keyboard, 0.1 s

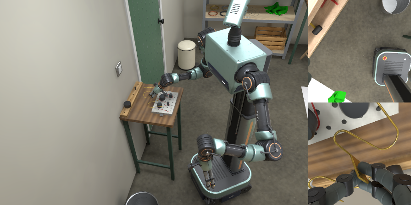R -136 1262 1373, -52 81 27, -53 -7 -84, 0, tips 0 -5 144, 12 6 146, -12 4 145. L 134 1105 614, 0 100 0, -34 0 94, 126, tips 0 75 145, 12 -74 147, -12 -74 147. Base. Camera 1376, -7 70 71, 100 9 0

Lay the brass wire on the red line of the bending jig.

R> d20 w1
